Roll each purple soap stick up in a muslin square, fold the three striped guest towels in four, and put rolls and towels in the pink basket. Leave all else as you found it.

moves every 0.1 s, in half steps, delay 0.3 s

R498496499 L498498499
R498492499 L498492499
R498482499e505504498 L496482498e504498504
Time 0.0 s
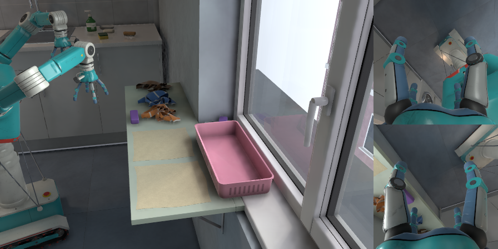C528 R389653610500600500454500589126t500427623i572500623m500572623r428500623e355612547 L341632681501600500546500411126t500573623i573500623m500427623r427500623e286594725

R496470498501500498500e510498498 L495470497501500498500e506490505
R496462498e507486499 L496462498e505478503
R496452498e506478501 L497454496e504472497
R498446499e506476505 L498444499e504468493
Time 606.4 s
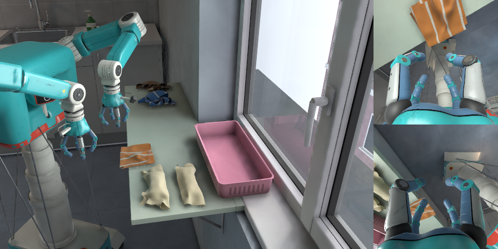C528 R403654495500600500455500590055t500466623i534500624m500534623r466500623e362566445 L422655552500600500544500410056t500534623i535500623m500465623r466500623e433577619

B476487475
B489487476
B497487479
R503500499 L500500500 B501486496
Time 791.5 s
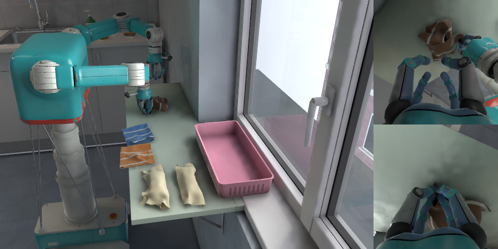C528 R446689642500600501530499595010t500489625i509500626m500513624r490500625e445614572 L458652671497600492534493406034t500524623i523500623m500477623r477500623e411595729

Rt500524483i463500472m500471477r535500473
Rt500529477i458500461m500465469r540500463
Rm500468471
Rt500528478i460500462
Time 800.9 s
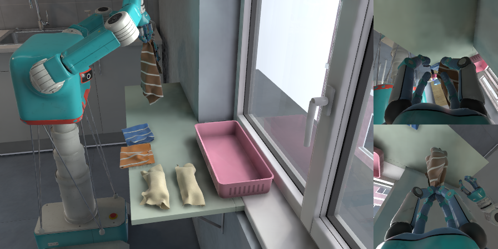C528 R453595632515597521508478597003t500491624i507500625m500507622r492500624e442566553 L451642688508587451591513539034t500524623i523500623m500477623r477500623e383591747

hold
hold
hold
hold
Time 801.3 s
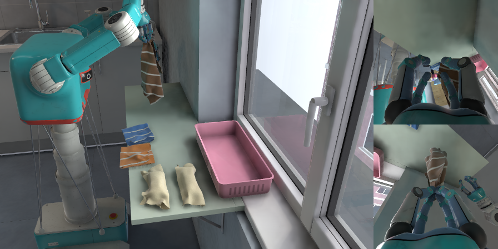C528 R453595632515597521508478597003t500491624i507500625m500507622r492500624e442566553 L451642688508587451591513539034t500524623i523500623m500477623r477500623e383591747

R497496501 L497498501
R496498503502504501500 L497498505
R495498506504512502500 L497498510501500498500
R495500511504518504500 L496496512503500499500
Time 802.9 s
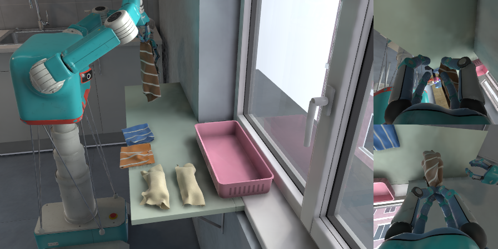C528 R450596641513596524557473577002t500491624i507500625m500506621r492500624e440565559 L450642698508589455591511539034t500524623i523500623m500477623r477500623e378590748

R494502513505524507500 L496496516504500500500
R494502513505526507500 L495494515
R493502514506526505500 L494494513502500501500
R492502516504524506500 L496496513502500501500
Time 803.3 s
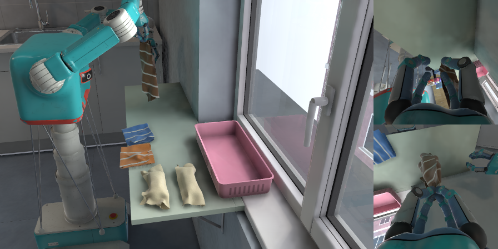C528 R449597645512596526572474564001t500491623i507500625m500506621r492500624e439565561 L449642702508590457591511539034t500524623i523500623m500477623r477500623e377589748

R493504514503524508500 L496496513
R494504513505524507500 L494494513502500501500
R494504513505524507500 L494492513
R493504514503524508500 L495492511503500499500
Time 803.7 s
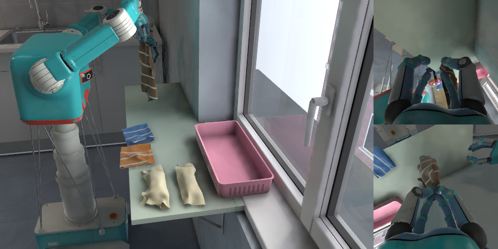C528 R448598648512596526584476548001t500491623i507500625m500506621r492500624e438565564 L448642705507591458591511540034t500524623i523500623m500477623r477500623e375589749

R493504514503524508500 L495494511
R493506514504526509500 L495492511
R493506514504526509500m500471473 L495492511502500501500
R494506513505524507500 L495492511
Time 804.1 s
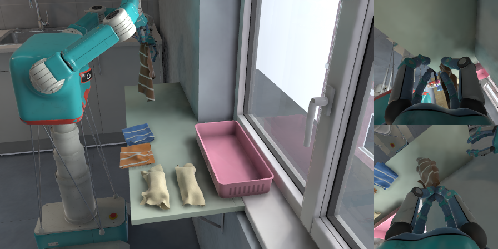C528 R447600651511596527593481531001t500491623i507500625m500505621r492500624e438565566 L447641708507591460591510540034t500524623i523500623m500477623r477500623e374588749

R494506513504524506500e495496506 L493492510
R493508514503524508500e493496510 L493492510503500499500
R490508515504524509500 L493492510
R493508514504524509500 L495492511502500501500
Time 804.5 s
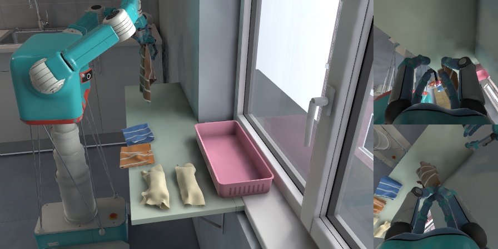C528 R446602654510595528598486512001t500491623i507500625m500505621r492500624e437565569 L446639710507592460591510540034t500524623i523500623m500477623r477500623e372588749

R494506513504524509500 L496492509
R494506513503524508500 L494492508502500501500
R494506513504524506500 L493492510
R495504511504520506500 L494492508
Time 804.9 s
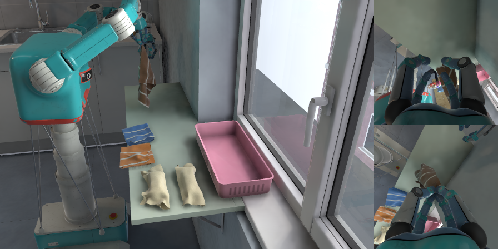C528 R444604658508595529600493494001t500491623i507500625m500505620r492500624e436566571 L445638713507592462591510540034t500524623i523500623m500477623r477500623e371587749

R495502506503512504500
R496500503502506501500 L499496502
hold
hold
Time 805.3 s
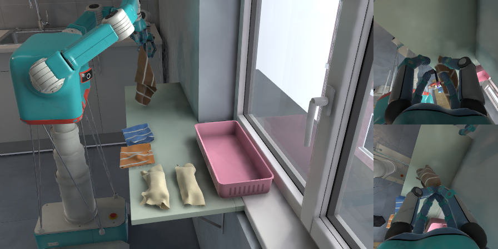C528 R443606660508595530598498479001t500491623i507500625m500505620r492500624e435567573 L444637714506592462591510540034t500524623i523500623m500477623r477500623e370587749

hold
hold
hold
hold
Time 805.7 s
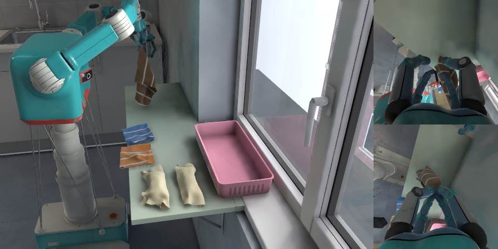C528 R443606660509595530598498478001t500491623i507500625m500505620r492500624e435567573 L444637715506592462591510540034t500524623i523500623m500477623r477500623e370587749

hold
hold
hold
hold
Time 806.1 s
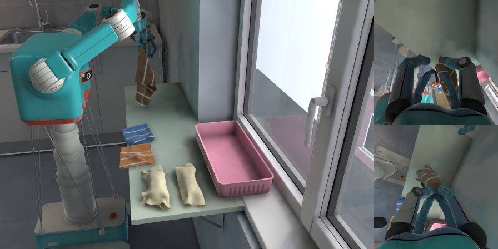C528 R443606660509595530598498478001t500491623i507500625m500505620r492500624e435566573 L444637715506592462591510540034t500524623i523500623m500477623r477500623e370587749

hold
hold
hold
hold
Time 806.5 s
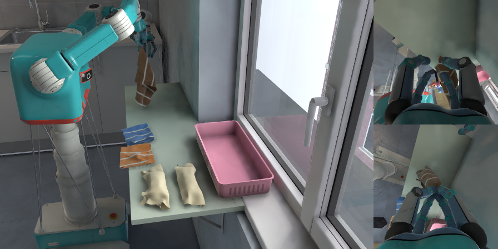C528 R443606660509595530598498478001t500491623i507500625m500505620r492500624e435567573 L444637715506592462591510540034t500524623i523500623m500477623r477500623e370587749

hold
hold
hold
hold
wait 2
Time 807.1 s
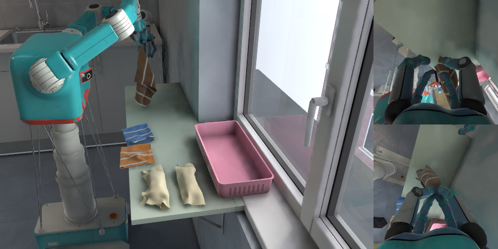C528 R443606660509595530598498478001t500491623i507500625m500505620r492500624e435567573 L444637715506592462591510540034t500524623i523500623m500477623r477500623e370587749

hold
hold
hold
R504506493499500502500 L498498495503502499500
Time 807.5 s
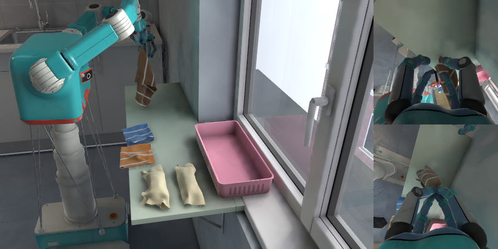C528 R443606660509595530598498478001t500491623i507500625m500505620r492500624e435567573 L444637715506592462591510540034t500524623i523500623m500477623r477500623e370587749

R508518484498500504500 L498500490504504500500
R514528476498500504500 L498502486504504500500
R516532472496500503500 L498502486505504498500
R517536470496500503500 L499502484505504498500
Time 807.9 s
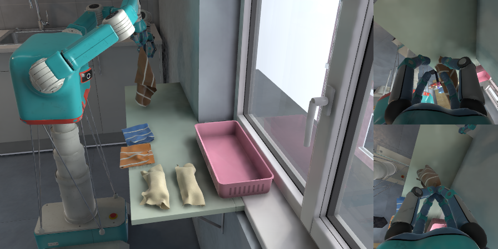C528 R444608658507595529598499479001t500491623i507500625m500505620r492500624e437568571 L444638714506593464592509539034t500524623i523500623m500477623r477500623e371587749

R517536470498500504500 L497502483505506498500
R517536470498500504500 L497502483504506500500
R518536469496500504500e515514474 L499502484504504500500
R515536470 L499502484507504499500
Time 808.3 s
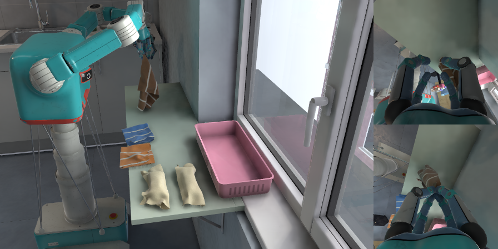C528 R448616652505596528598501479001t500491623i507500625m500505620r492500624e442572565 L444639710506594467593507536034t500524623i523500623m500477623r477500623e372587749

R515536470496500503500 L497502483507506499500
R518538469496500504500 L497502483504506500500
R520536470 L499502484504506500500
R517536470498500504500 L499502484505504498500
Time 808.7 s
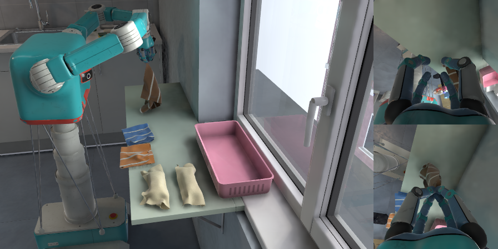C528 R452625645502597525598503479001t500491623i507500625m500505620r492500624e445576560 L444640707505596472594505533034t500524623i523500623m500477623r477500623e375587748

R515536470497500505500 L497502483505504498500
R515536470 L497504483505506498500
R517536470496500503500 L498504481504506500500
R519536471496500503500 L499504479504504500500e514494494
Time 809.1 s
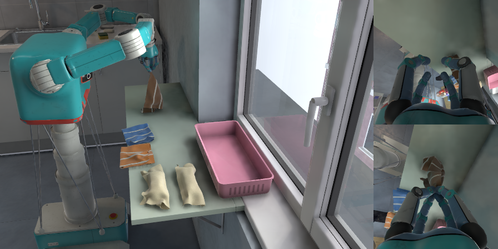C528 R456634639499597523598506479001t500491623i507500625m500505620r492500625e448581554 L444641703504597475596503529034t500524623i523500623m500477623r477500623e377587748

R519536471496500503500 L497504479507504499500
R518534469496500503500 L498502477
R518534469496500503500 L499504475504502500500
R517534470 L500506473506500501500
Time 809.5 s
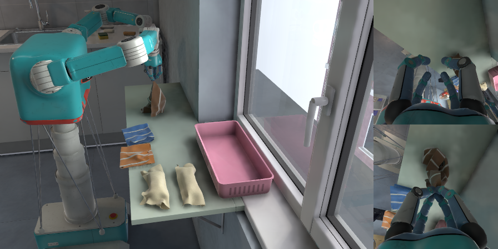C528 R461642632497598521598507479001t500491623i507500625m500505620r492500625e451587549 L444643699504598479597502526034t500524623i523500623m500477623r477500623e380587747

R520534470499500502500e505518476 L501506471506500501500
R520536470498500504500e504516482 L499504470505500503500
R520534470 L499506470506500501500
R520534470497500501500 L502506470504500500500
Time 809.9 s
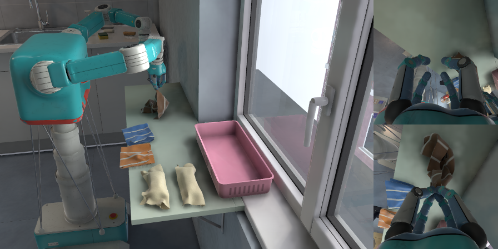C528 R465651625495598519597509479001t500491623i507500625m500505620r492500625e452591544 L445644693503599483597501525034t500524623i523500623m500477623r477500623e385587745

R518536469 L500506469504500500500
R519534471499500502500 L499506470506500501500
R519534471498500504500 L500506469506500501500
R520534470 L500506469504500500500
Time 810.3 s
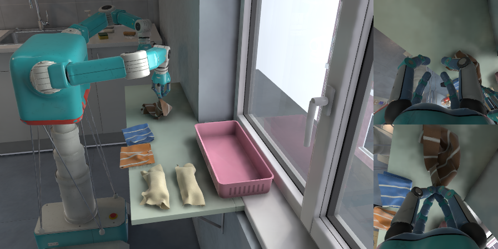C528 R470659618494598518597510479001t500491623i507500625m500505620r492500625e453596540 L445646686503599487597501526034t500524623i523500623m500477623r477500623e391588742

R520534470497498501500 L500506469504500500500
R518534469497500501500 L500506469506500501500
R517534470497500501500 L501506471505500503500
R514526476499500502500 L500504478504500502500
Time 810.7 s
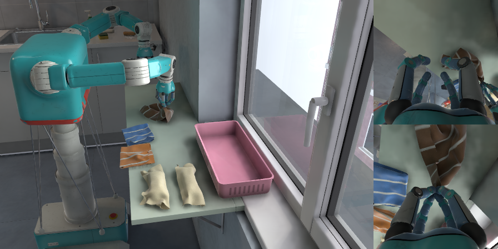C528 R474668612492598516597511480001t500491623i507500625m500505620r492500625e454601536 L446648680502600491597500526034t500524623i523500623m500477623r477500623e397588739

R510516485499500502500 L499502484
R504506493
hold
L498498499
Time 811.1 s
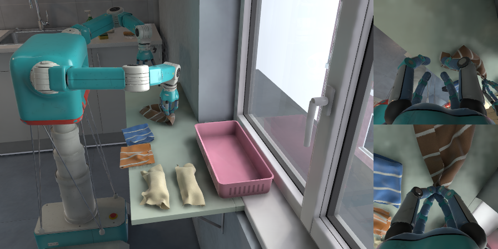C528 R478674606491598515597512480001t500491623i507500625m500505620r492500625e454605534 L446650675501600494597501526034t500524623i523500623m500477623r477500623e402589735

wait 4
R499496502
hold
hold
R498496499
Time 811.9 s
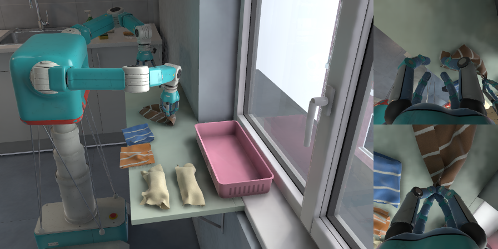C528 R478674606491598515597512480001t500491623i507500625m500505620r492500625e454605534 L446650674501600494597501526034t500524623i523500623m500477623r477500623e403589735

hold
L499498493503502499500
L501502480503504499500
L504508466502506501500
L507512454502510501500
L509514446503512499500
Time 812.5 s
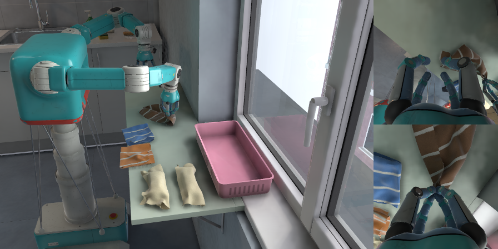C528 R478674607491598515597512480001t500491623i507500625m500505620r492500625e454605534 L446650673501600495597500525034t500524623i523500623m500477623r477500623e405589734

L508514444504512500500
L506512443504510500500e541500453
L507514445503510499500
L506512452503510499500
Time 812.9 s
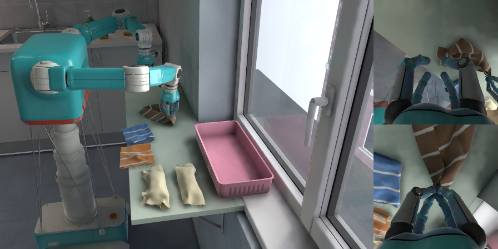C528 R478674606491598515597512480001t500491623i507500625m500505620r492500625e454605534 L448653663500600497599500517034t500524623i523500623m500477623r477500623e414591725

L504508464503508499500
L502504479
L500500491500502500500
hold
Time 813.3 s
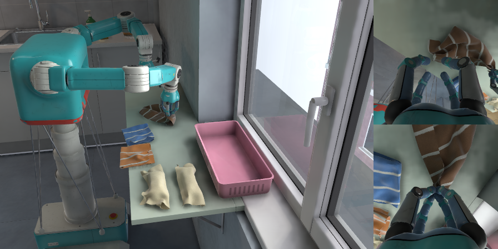C528 R478674606491598515597512480001t500491623i507500625m500505620r492500625e454605534 L450657651500600500600500510034t500524623i523500623m500477623r477500623e421592716

hold
L495504497500504500500t500505500i506500500m500494500r494500500
L491514491500512500500
L489522486500518500500
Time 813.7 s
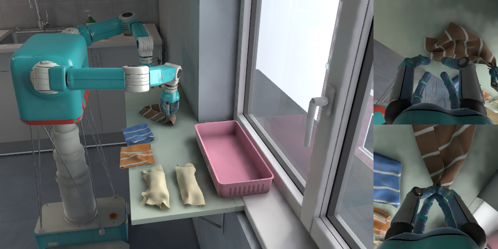C528 R478674606491598515597512480001t500491623i507500625m500505620r492500625e454605534 L451657650500600500600500508034t500524623i523500623m500477623r477500623e422593715

L488528483498522499500
L487530482498524499500
L487528482500524500500
L485530481500522500500
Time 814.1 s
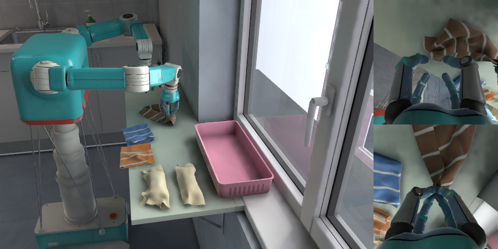C528 R478674606491598515597512480001t500491623i507500625m500505620r492500625e454605534 L449661647500600500600500498044t500529623i529500623m500471623r471500623e423596713

L487530482500522500500
L487530482500524500500
L487530485500522500500
L490532488498516499500
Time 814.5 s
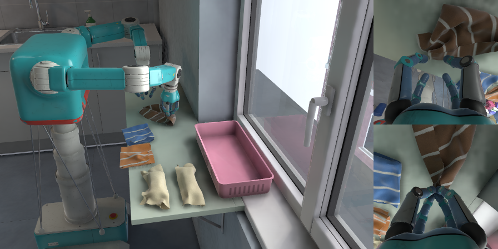C528 R478674606491598515597512480001t500491623i507500625m500505620r492500625e454605534 L446669643500600500598500480045t500529623i529500623m500471623r471500623e425600710

L495534493498508499500
L496534496500504500500
L497534496
L498536499
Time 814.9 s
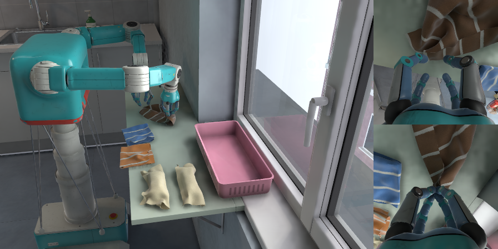C528 R478674606491598515597512480001t500491623i507500625m500505620r492500625e454605534 L444677640500600500594500466045t500529623i529500623m500471623r471500623e426605708

L498536499
L498526499
L498518499
hold
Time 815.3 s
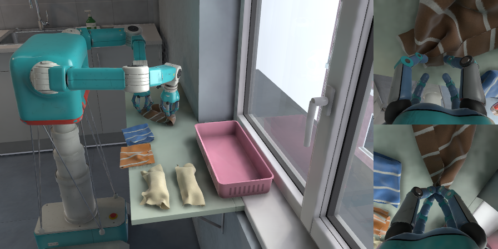C528 R478674606491598515597512480001t500491623i507500625m500505620r492500625e454605534 L444685640500600500594500465045t500529623i529500623m500471623r471500623e427611706

hold
L498502499
Li501500501
Lt500497500i498500501m500504500r504500500
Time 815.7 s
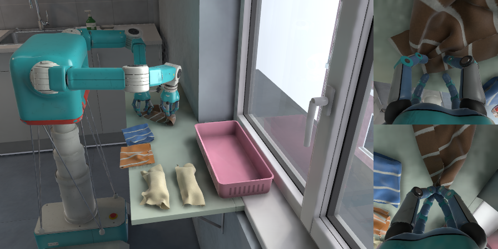C528 R478674606491598515597512480001t500491623i507500625m500505620r492500625e454605534 L444688640500600500594500465045t500529623i529500622m500471623r471500623e427612706

Lt500496500i497500501m500505500
Lr505500500
Lt500496500i496500500m500505500r505500500
Lt500496500m500505500r505500500
Lt500496500i496500500m500505500r505500500
Lt500496500m500505500r505500500
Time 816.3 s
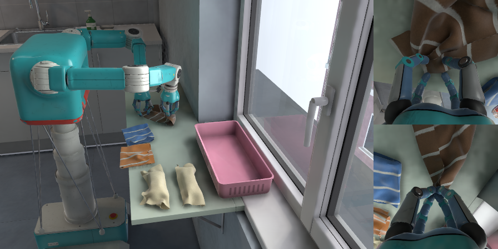C528 R478674606491598515597512480001t500491623i507500625m500505620r492500625e454605534 L444688640500600500594500465036t500525623i526500623m500475623r475500623e427612706

Lt500496500i497500501m500505500r505500500
Lt500495500i496500501m500505500r505500500
Lt500495500m500506500r506500500
Lt500495500i499500500m500506500r506500500
